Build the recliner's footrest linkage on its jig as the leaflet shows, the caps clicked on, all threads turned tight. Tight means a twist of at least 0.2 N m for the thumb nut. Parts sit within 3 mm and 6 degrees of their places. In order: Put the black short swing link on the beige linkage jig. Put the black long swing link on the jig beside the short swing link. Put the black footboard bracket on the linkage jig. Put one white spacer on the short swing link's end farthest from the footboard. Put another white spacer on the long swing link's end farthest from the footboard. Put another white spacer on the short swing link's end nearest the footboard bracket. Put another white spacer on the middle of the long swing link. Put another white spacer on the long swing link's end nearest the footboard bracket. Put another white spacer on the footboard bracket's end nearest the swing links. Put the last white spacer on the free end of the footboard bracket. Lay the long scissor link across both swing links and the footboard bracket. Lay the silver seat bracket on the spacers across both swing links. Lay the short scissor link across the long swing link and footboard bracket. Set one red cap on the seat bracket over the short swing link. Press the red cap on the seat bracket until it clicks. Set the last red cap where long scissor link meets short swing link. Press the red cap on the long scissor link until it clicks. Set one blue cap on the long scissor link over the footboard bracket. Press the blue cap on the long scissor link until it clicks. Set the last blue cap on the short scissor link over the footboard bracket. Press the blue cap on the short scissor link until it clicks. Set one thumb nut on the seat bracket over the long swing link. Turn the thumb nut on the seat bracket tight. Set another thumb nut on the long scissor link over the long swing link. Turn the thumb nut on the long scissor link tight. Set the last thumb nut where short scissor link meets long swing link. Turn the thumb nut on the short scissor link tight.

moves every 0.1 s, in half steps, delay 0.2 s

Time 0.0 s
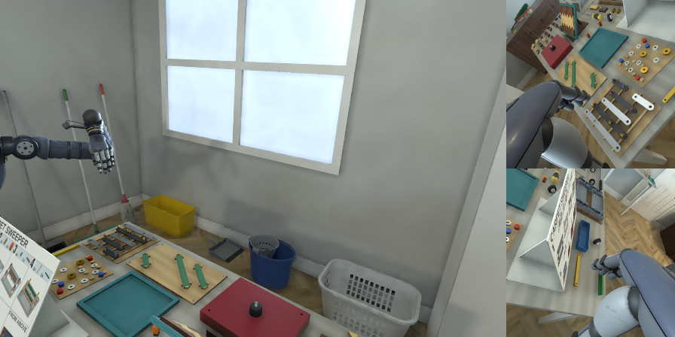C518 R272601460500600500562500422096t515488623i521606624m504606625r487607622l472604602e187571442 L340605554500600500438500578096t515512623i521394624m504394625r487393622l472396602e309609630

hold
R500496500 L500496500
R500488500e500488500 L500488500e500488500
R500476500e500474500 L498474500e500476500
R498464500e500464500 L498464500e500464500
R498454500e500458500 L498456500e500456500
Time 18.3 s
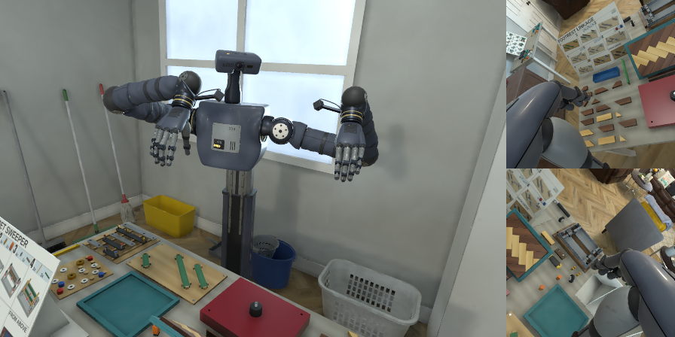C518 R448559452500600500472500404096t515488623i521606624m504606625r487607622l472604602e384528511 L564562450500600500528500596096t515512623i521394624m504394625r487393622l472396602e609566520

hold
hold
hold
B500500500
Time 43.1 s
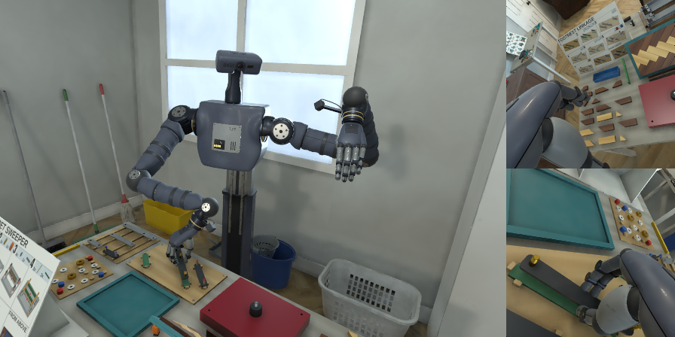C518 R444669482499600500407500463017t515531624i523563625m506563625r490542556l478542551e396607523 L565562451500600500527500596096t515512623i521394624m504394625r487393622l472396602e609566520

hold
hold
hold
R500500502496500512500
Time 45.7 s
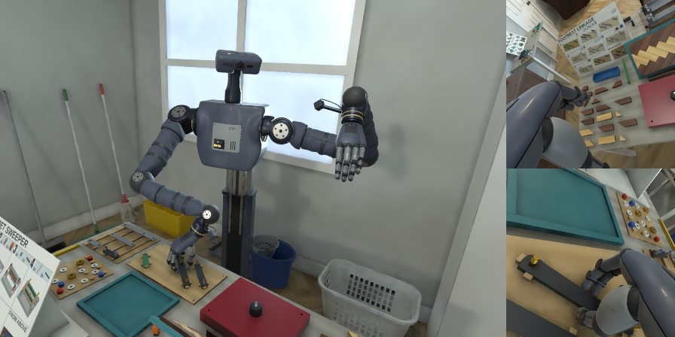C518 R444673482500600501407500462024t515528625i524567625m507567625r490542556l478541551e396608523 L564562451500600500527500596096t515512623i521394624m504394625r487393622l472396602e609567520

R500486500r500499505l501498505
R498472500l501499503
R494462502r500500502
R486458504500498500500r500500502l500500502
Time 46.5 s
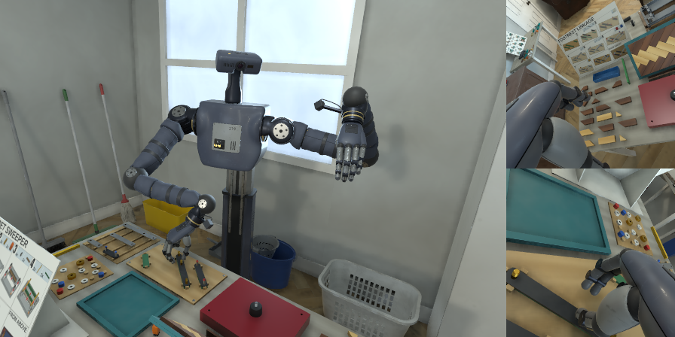C518 R434663485500600500411500455024t515528625i524567625m507567625r490541564l478540558e386602525 L565562451500600500527500596096t515512623i521394624m504394625r487393622l472396602e609567520

R402500527500474500500e404456557
R404500527500474500500l500499501e410450565
R404498525500476500500e415448573
R402498525500476500500e423446581
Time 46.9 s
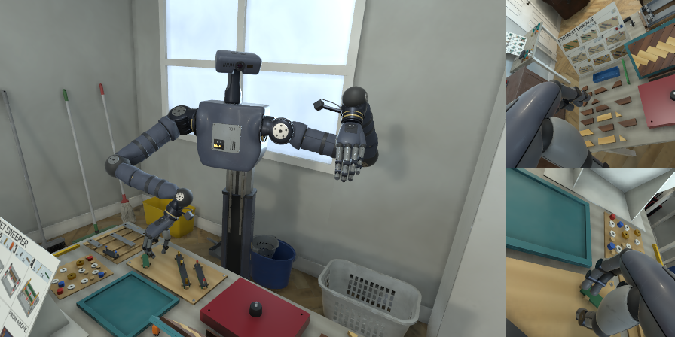C518 R412662490500600500421500439024t515528625i524567625m507567625r490541566l479539560e365593537 L564562451500600500527500596096t515512623i521394624m504394625r487393622l472396602e609567520

R402500525500474500500e431444587
R402500525500474498500e441442590
R402500527500476498500e451444594
R406498525500476500500e461446592
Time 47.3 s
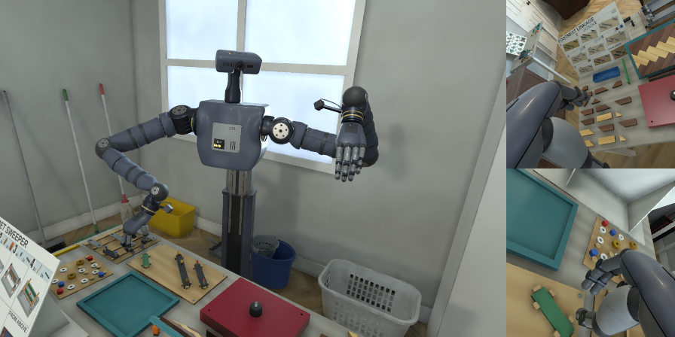C518 R391663496500600500434500425024t515528625i524567625m507567625r490541566l478539560e350580555 L564562451500600500527500596096t515512623i521394624m504394625r487393622l472396602e609567520

R414500523500478500500e475454578
R426506519498482500500e484464564
R448512514498488500500
R470514508500494500500
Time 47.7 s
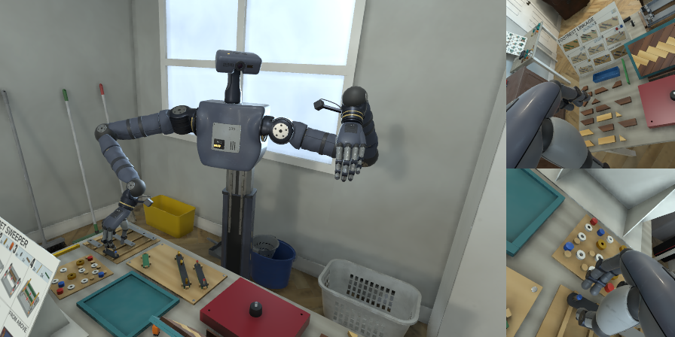C518 R373663501500600500446500416024t515528625i524567625m507567625r490541566l478539560e344570572 L564562451500600500527500596096t515512623i521394624m504394625r487393622l472396602e609567520

R486510504
hold
R500500500500500500500
hold
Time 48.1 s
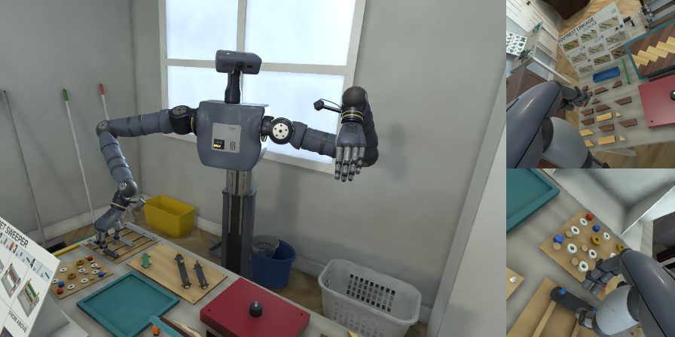C518 R370665501500600500448500415024t515528625i524567625m507567625r490541566l478539560e343569575 L564562451500600500527500596096t515512623i521394624m504394625r487393622l472396602e609567520

R500502500
R500510498
R502522498500498500500
R502530498
R500534500
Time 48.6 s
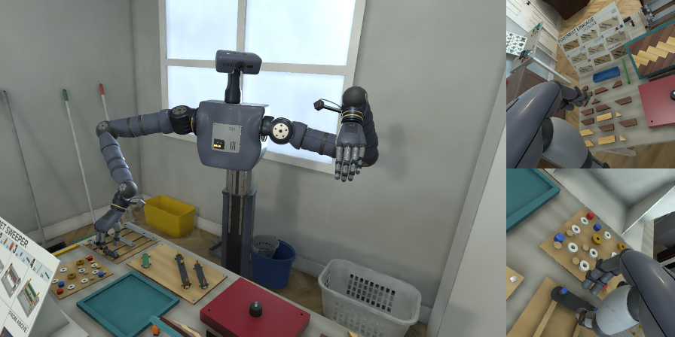C518 R371667501500600500449500414024t515528625i524567625m507567625r490541566l478539560e344571574 L564562451500600500527500596096t515512623i521394624m504394625r487393622l472396602e609567520

R500530500
R500520500
hold
R500502500
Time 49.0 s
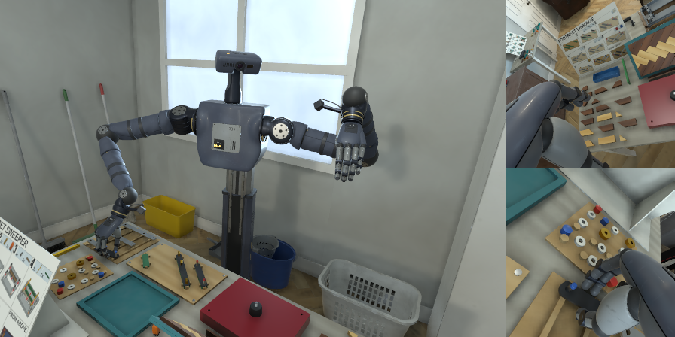C518 R371674501500600500449500414024t515528625i524567625m507567625r490541566l478539560e345574571 L564562451500600500527500596096t515512623i521394624m504394625r487393622l472396602e609567520

hold
Rt500506500i500496500m500495500
hold
Ri500496500m500494500
Rt501503499i499500500m500498499
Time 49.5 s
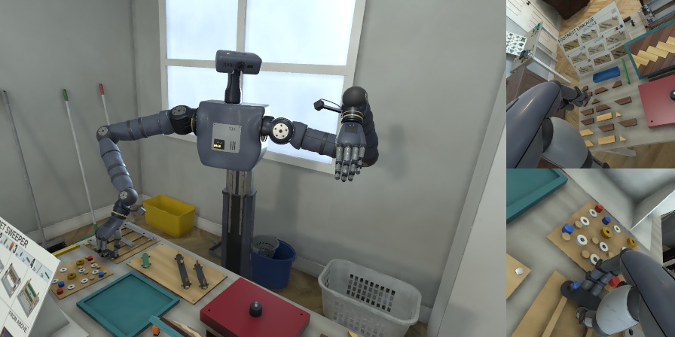C518 R371674501500600500449500414019t515530625i524564625m507564626r490541566l478539560e345574571 L564562451500600500527500596096t515512623i521394624m504394625r487393622l472396602e609567520

Rt501508497i499498499m499497498r500500499l501501498
Rt501512496i499496498m499495497r500500497
Rt501513496i500495498m499494497l501500497
Rt501511497r500500497l501500497
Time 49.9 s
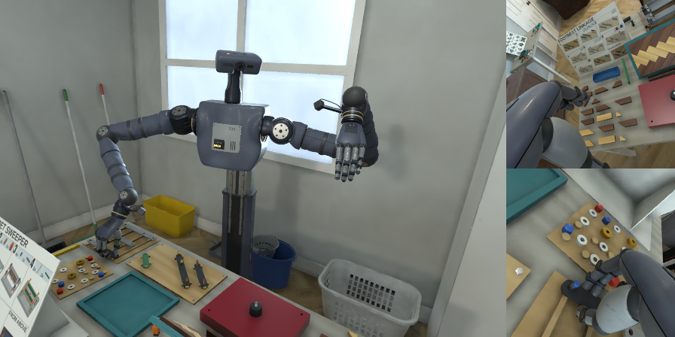C518 R371674501500600500449500414018t515531624i523565625m506564625r490541565l479539558e345574571 L564562451500600500527500596096t515512623i521394624m504394625r487393622l472396602e609567520

Rm500494498r500500497
Rr500500497l500500498
Rt500511497i499495499r500500497l500500498
R500490500
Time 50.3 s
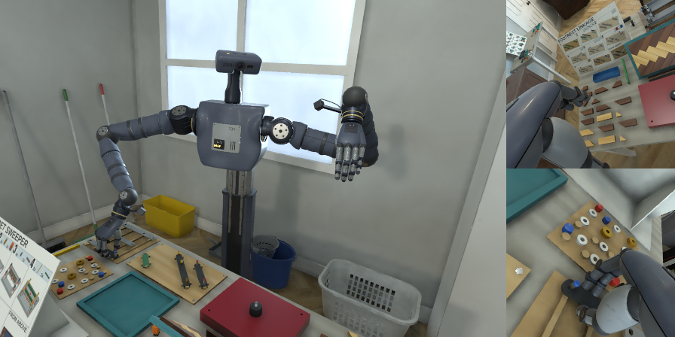C518 R371674501500600500449500414018t515531624i524564625m506564625r490540561l479539555e345574571 L564562451500600500527500596096t515512623i521394624m504394625r487393622l472396602e609567520

R500476500r500501497l500501498
R502464500500494500500
R508458498500484500500
R512464498500476500500r500501498l500501498
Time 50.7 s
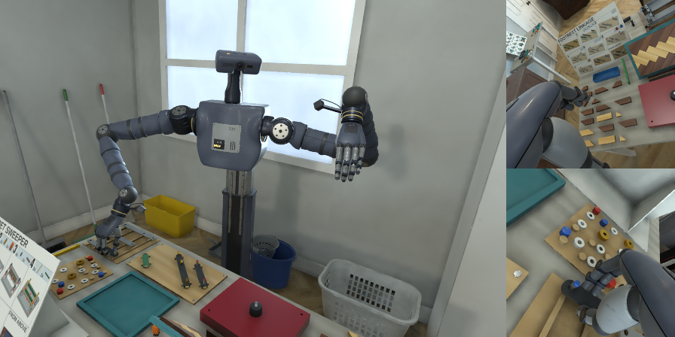C518 R371670501500600500450500413018t515531624i523564625m506564625r490541558l479540553e344572573 L564562451500600500527500596096t515512623i521394624m504394625r487393622l472396602e609567520

R518476496500468500500
R520486496500464500500
R518490496500464500500e498486504
R518494498500464500500e498486500
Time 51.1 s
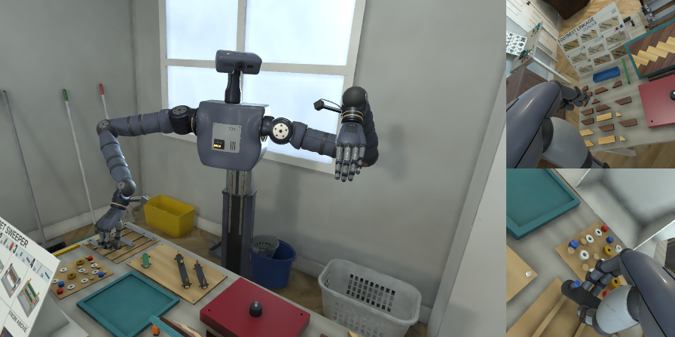C518 R375664500500600500474500403018t515531624i523564625m506564625r490542556l478541551e343568577 L564562451500600500527500596096t515512623i521394624m504394625r487393622l472396602e609567520

R518494496500464500500e498488500
R518496496500464498500e498490500
R518496496500464498500e498488494
R518498498500464500500
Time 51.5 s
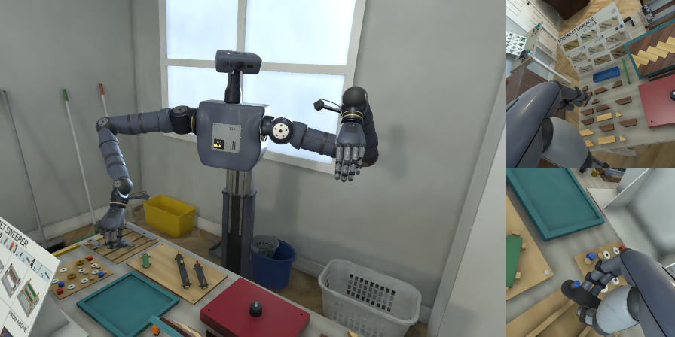C518 R379663499500600500502500400018t515531624i523564625m506564625r490542556l478541551e343566577 L564562451500600500527500596096t515512623i521394624m504394625r487393622l472396602e609567520

R518496496500464500500
R520498496500462500500
R520498496500462500500
R518500496500464498500e500480470
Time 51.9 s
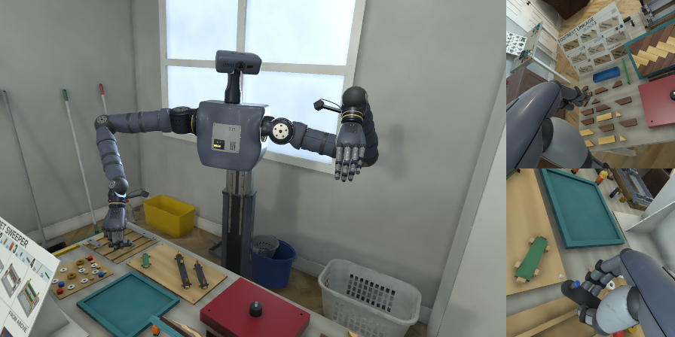C518 R383662499500600500526500404018t515531624i523564625m506564625r490542556l478541551e342563573 L564562451500600500527500596096t515512623i521394624m504394625r487393622l472396602e609567520

R520500496500464498500e502474460
R516500498500470500500e504472456
R510498496500480502500e504478466
R506500500500486500500
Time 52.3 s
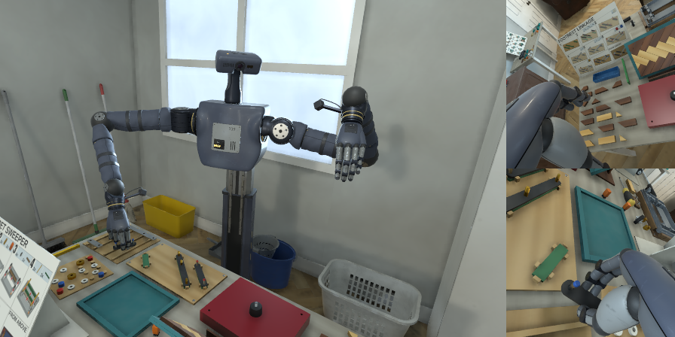C518 R387662498500600500550500414018t515531624i523564625m506564625r490542556l478541551e343557565 L564562451500600500527500596096t515512623i521394624m504394625r487393622l472396602e609567520

R506500500500488500500
R504498498500490500500e504486480
R504500500500490500500e502498492
R504500500500490500500e500504498
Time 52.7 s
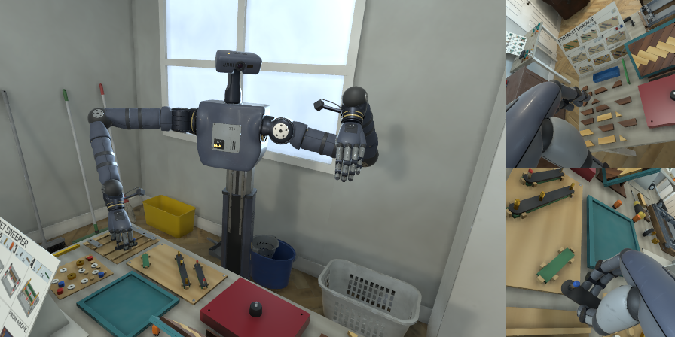C518 R388662497500600500558500419018t515531624i523564625m506564625r490542556l478541551e344554559 L564562451500600500527500596096t515512623i521394624m504394625r487393622l472396602e609567520

R508500498500484500500e498528520
R514500498500474500500e496544530
R518500500500468500500e498544526
R520498498500464500500e502538510
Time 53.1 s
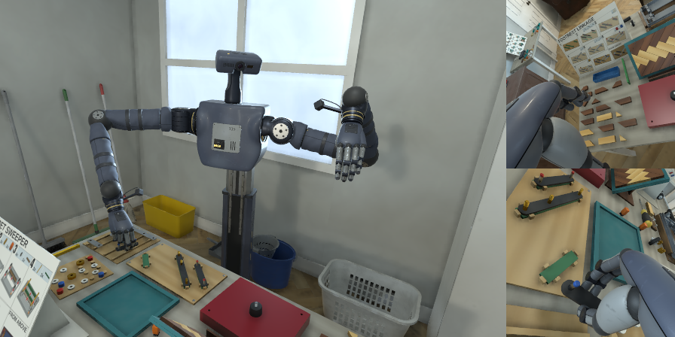C518 R390662497500600500568500427018t515531624i523564625m506564625r490542556l478541551e344559562 L564562451500600500527500596096t515512623i521394624m504394625r487393622l472396602e609567520

R518498496500464498500
R520498494500464498500
R520500496500462500500
R518502496500462500500
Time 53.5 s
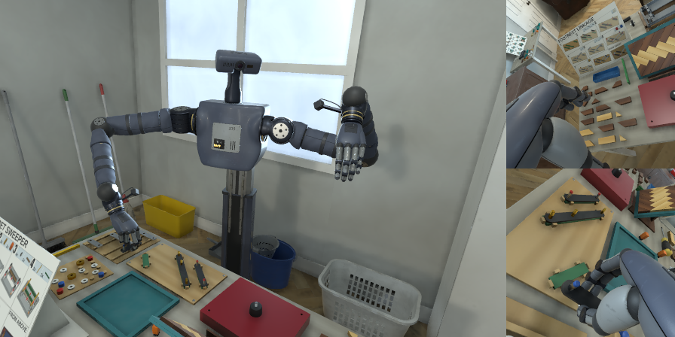C518 R394662496500600500587500451018t515531624i523564625m506564625r490542556l478541551e344565562 L564562451500600500527500596096t515512623i521394624m504394625r487393622l472396602e609567520

R518502496500464500500t499511497r499501500l500501500
R520502496500464500500
R518500496500464500500e510504466
R518502498500464500500
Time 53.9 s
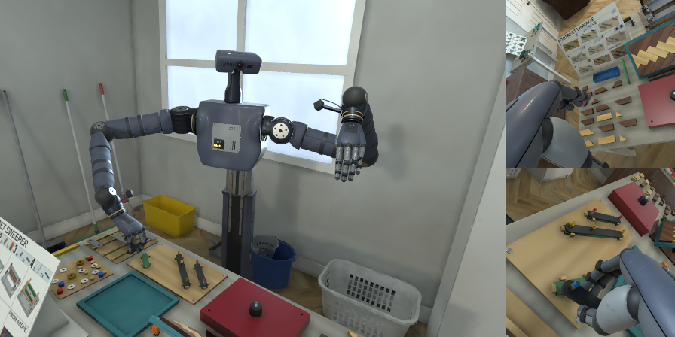C518 R398663495500600500596500474018t514531624i523564625m506564625r490543556l478542551e346569556 L564562451500600500527500596096t515512623i521394624m504394625r487393622l472396602e609567520

R518504496500464500500
R518506496500464500500
R518506496500462500500
R518508496500462500500
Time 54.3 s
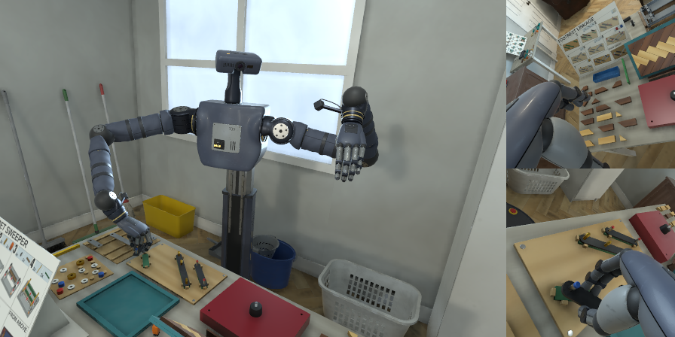C518 R402664495500600500600500505018t513531624i523564625m506564625r490543556l478542551e349571549 L564562451500600500527500596096t515512623i521394624m504394625r487393622l472396602e609567520

R518512498500464502500t502511497e520508462
R516520498500464502500e524512458
R512526498500470500500e524516464
R506528500500484500500
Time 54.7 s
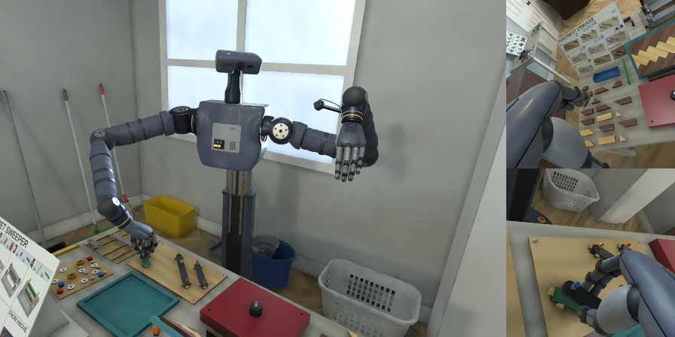C518 R406667494500600500596500529018t514531624i523564625m506564625r490543556l478542551e354574540 L564562451500600500527500596096t515512623i521394624m504394625r487393622l472396602e609567520

R500522500500494500500
R498512500
R500502500
hold
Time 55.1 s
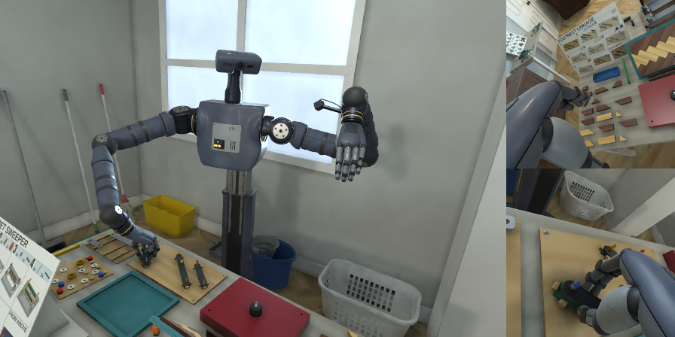C518 R406672494500600500593500537018t514531624i523564625m506564625r490543556l478542551e357577537 L564562451500600500527500596096t515512623i521394624m504394625r487393622l472396602e609567520

hold
R498502500494500512500
R498504500490502520500
R500506502494502514500
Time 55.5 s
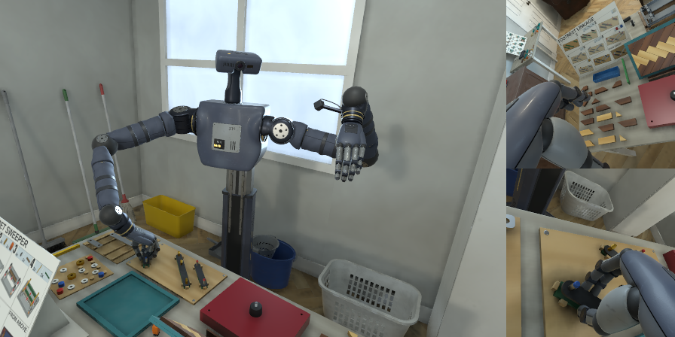C518 R406672494496600498593504537018t514531624i523564625m506564625r490543556l478542551e357576537 L564562451500600500527500596096t515512623i521394624m504394625r487393622l472396602e609567520

R500506502
R502504502
R504504502500500498500
R502504502504500488500
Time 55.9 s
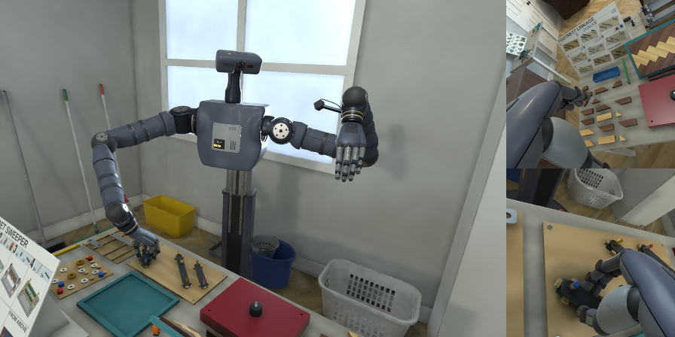C518 R406673494490599496593511536018t514531624i523564625m506564625r490543556l478542551e357575537 L564562451500600500527500596096t515512623i521394624m504394625r487393622l472396602e609567520

R498500498508500478500
R496500498506500482500
R498502500
hold
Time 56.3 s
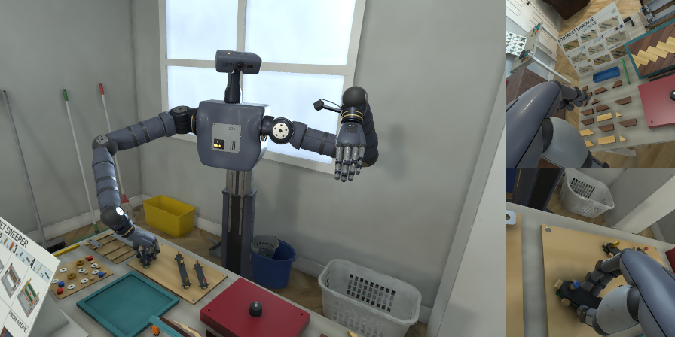C518 R406673494502600499593499536018t514531624i523564625m506564625r490543556l478542551e357578538 L564562451500600500527500596096t515512623i521394624m504394625r487393622l472396602e609567520

hold
hold
R500500500t501508498i500497499m500495498
Rt500503500i500499500m500498500
Rt500499500i500501500m500501500
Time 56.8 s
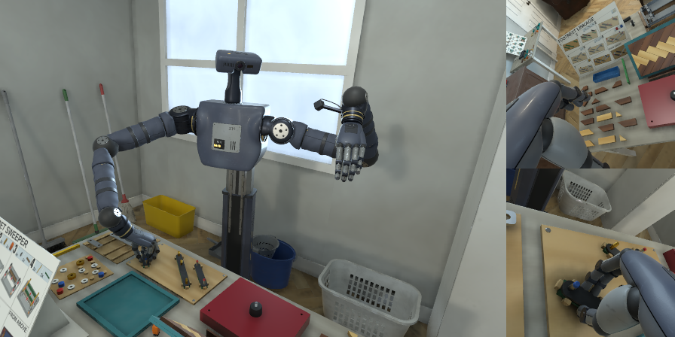C518 R406674494502600499593498536018t514531624i523564625m506564625r490543556l478542551e357579538 L564562451500600500527500596096t515512623i521394624m504394625r487393622l472396602e609567520

R500500500t500498500i500502500m500502500
Rt500498500i500502500m500502500
Ri500502500m500502500
Rt500499500i500499500
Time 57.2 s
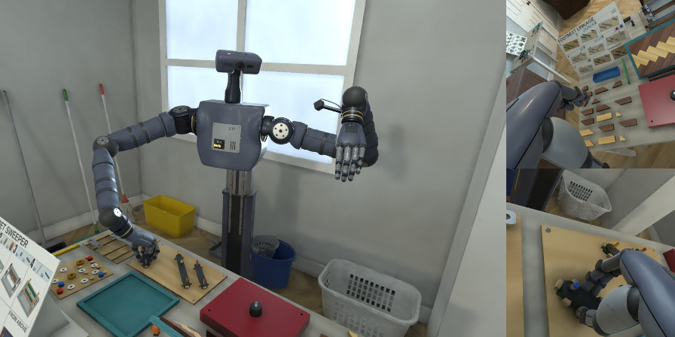C518 R406674494502600499593499536022t514529625i524566625m506566626r490543556l478542551e357579538 L564562451500600500527500596096t515512623i521394624m504394625r487393622l472396602e609567520

hold
R500498500t500499500
R500490500t500499500
R500480500
R500466500t500499500e490476502
R500458500t501499500i500501500r500498503l500500503e488470504
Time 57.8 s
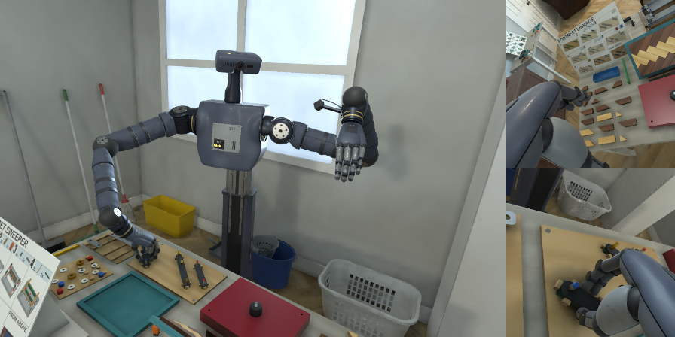C518 R406672494502600499593499536023t514528624i523565625m506567626r490543556l478542551e356577539 L564562451500600500527500596096t515512623i521394624m504394625r487393622l472396602e609567520

R500460500r500498507l501498505
R500470500r500498506l501497506
R500484500r500500502l500499503
R500494500r500500502l500500502
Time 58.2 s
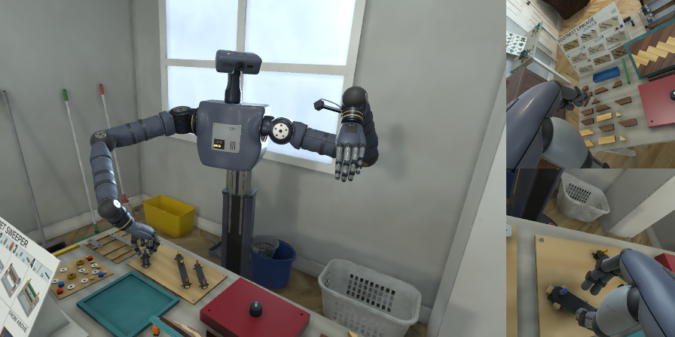C518 R406664494502600499593499536025t515527624i524566625m506567626r490541561l478541555e354572540 L564562451500600500527500596096t515512623i521394624m504394625r487393622l472396602e609567520

Rl500500502
Rr500500502
Ri500501501r500500502
Rt500496501i500507502m500496497
Rt500484502i498519503m499484485
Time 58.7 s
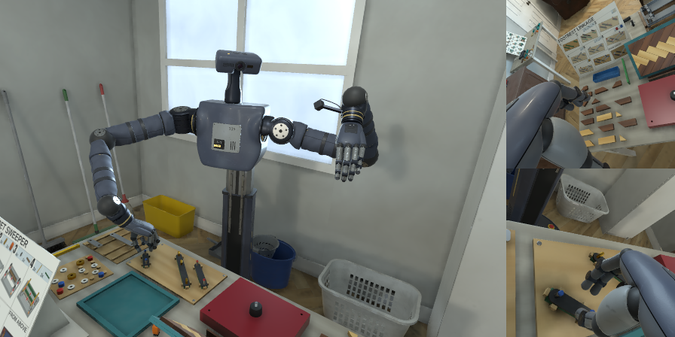C518 R406662494502600499593499536025t515527624i524566625m506567626r490540564l478540559e354572540 L564562451500600500527500596096t515512623i521394624m504394625r487393622l472396602e609567520

Rt500471501i497529501m499477467l501499501
Rt501468498i494530497m500484462r500500501
Rt500476496i494520495m501494467
Rt500488497i495509497m501499485
